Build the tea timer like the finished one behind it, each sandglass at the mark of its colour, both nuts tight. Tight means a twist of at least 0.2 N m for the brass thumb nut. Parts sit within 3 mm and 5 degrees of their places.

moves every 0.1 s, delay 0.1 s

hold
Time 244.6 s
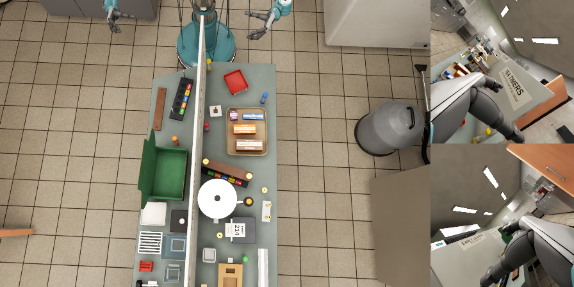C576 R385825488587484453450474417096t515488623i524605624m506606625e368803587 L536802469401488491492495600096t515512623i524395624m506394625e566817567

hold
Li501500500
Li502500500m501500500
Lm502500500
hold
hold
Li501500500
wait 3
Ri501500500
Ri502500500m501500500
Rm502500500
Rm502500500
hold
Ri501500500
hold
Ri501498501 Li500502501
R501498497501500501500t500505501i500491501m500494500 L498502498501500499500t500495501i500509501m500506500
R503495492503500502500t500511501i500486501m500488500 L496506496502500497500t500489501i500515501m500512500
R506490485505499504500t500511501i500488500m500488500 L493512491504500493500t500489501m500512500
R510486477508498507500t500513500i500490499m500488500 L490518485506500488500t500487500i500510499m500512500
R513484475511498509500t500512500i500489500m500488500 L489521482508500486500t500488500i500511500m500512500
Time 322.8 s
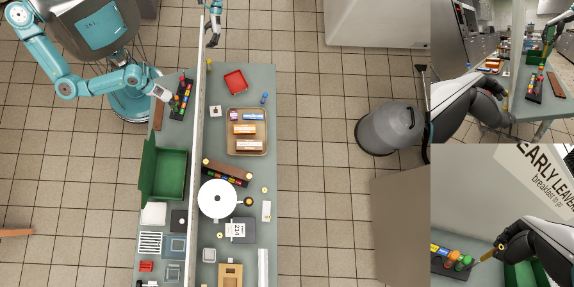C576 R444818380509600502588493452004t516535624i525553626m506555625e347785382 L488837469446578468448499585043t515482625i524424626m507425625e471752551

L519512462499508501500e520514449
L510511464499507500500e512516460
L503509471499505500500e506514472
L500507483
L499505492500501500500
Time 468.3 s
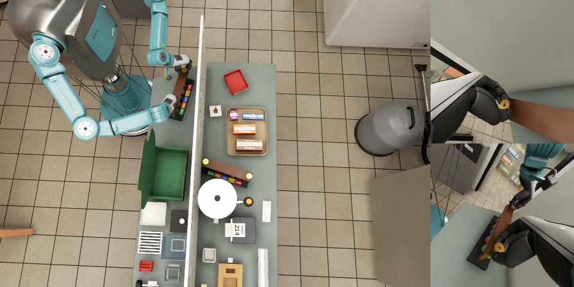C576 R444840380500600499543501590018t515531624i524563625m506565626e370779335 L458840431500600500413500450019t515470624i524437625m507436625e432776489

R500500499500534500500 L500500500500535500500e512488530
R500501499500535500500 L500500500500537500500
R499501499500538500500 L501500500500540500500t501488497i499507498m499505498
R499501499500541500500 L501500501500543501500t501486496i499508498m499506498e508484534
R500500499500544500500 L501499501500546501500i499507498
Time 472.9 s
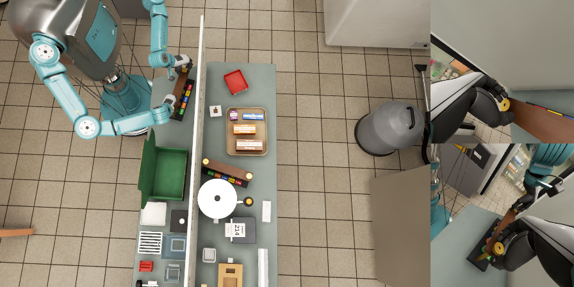C576 R444840379500600500521500598035t515522624i524571625m507572625e375778337 L459840431500600500428500430034t515478624i524429626m507429626e429779484

R500500501500478500500 L500501501500478500500
R500501500499489500500 L501500501500489499500e497492489
L500500500
hold
R500500500
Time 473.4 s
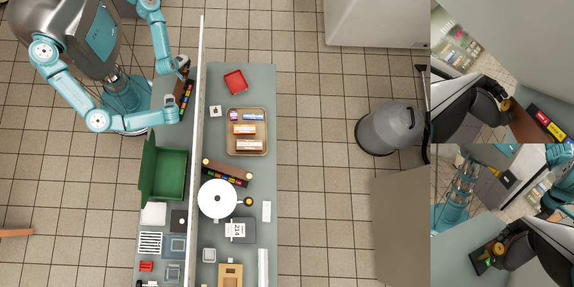C576 R444840380500600500487500599035t515522624i524571625m507572625e383778343 L458840431500600500457500410034t515478624i524429626m507429626e424777474

Rt500501500i500499500 Lt500499500i500502500m500502500
Rt500505500i500495500m500496500 Lt500495500i500506500m500506500
L501500500
Rt500505500i500495500m500496500 Lt500495500i500506500m500506500
R500500501500501500500t500504500i500494500m500496500 L501500499500501500500t500496500i500506500m500501499
Rt500504500i500495500m500496500 Lt500496500i500506500
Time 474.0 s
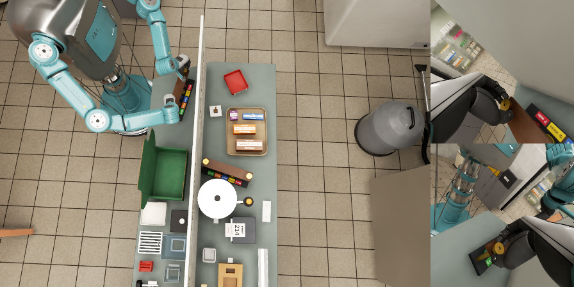C576 R444840380500600500487500599026t515526624i524566625m507568625e383778343 L459840431500600500457500410024t515473624i524434626m507434626e424777474

R500500500500502500500t500504500i500494500m500496500 L500500499500502500500t500496500i500501499
R500500499500503500500t500499500i500500499m500495501 L500500499500503500500t500499499i499503499m500502499
R500501499500504500500t500502499i499497499m499500500 L500500499500504500500t501494498i499506498m500506498
R500501499500507500500t501508498i499494498m499498499 L499500500500508500500t501489497i498509498m499508498
R500500499500512500500t501514496i499491498m499495497 L499500499500513500500t501486496i498510497m499509497
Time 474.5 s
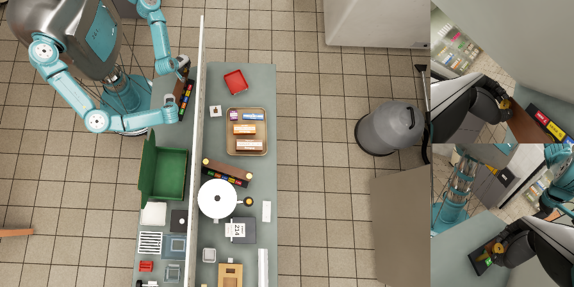C576 R444840380500600500492500600022t515527625i524564626m507564626e382778342 L459840431500600500453500412020t515470624i524437626m507434625e425777475

R500500500500520500500t502517496i498490498m500493497 L500500499500521500500t501486496
R500500500500527500500t502515496 L500499499500529500500
R500500500500531499500t502510498i498493498m500495498e477497483 L499499500500534500500t500487496
R500500499500534499500 L499500500500536500500
R500500499501534500500t502511497 L500500500500536501500e515490529
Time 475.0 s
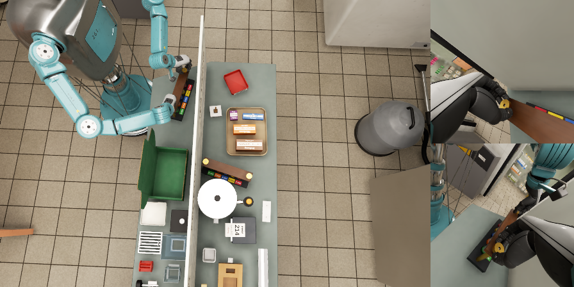C576 R444840380500600499529501596019t515529624i524563626m506564625e374778336 L459840431501600500421500438018t516469624i524438625m506435625e430777485

R500500499501533500500t502513496i499491497m500494497 L500499500500535501500
R500500499500533500500t502515496m500493497 L500499500500535500500
R500500499500534500500 L500499500500536500500
R500501500500537500500i498491497 L500499500500539500500e510485531
R500501500500540500500 L501499500500542500500
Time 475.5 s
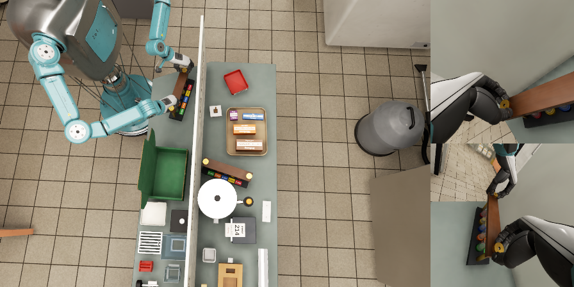C576 R444840380500600500578500562018t515530624i525562626m507564625e364776331 L458840431500600500400500498018t516469624i524438625m506435625e437772501

R500500500500543500500 L501499500500544500500
R500500499500545500500 L501499501500546500500t499486496e505481529
R500500499500544499500 L501499501500546501500
R500500499500541499500 L501500500500543501500
R500500499500536500500t503514496 L501500500499537501500e505473499
